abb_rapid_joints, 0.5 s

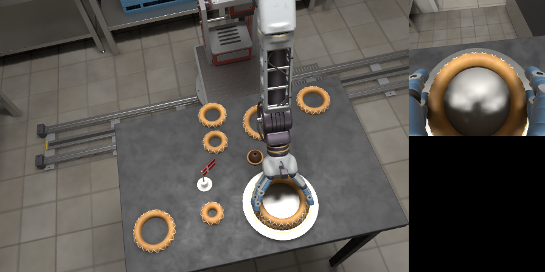R joints 5 66 94 -1 -23 91, 906 -62 59, 67 -5 -74, -8 -100 0, 126, tips 19 -75 146, 18 75 146, -18 79 144, -18 -79 144. Torso joints 571. Camera 1222 -246 1075, -49 0 -87, 18 98 -10
MoveAbsJ [5.0,66.1,94.4,-1.0,-22.7,90.9], vmax, fine, tool0;
g_MoveTo 126.1;
Set_thumb [18.5,-75.0,146.3];
Set_index [18.4,75.3,145.8];
Set_middle [-18.4,78.7,144.5];
Set_ring [-18.4,-79.4,144.1];
Set_torso [570.7];

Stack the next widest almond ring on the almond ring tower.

MoveAbsJ [5.0,66.7,94.0,-0.8,-22.9,90.7], vmax, fine, tool0;
Set_thumb [18.5,-79.0,144.3];
Set_index [18.4,78.3,143.8];
Set_middle [-18.4,77.9,144.4];
Set_ring [-18.4,-78.3,144.1];
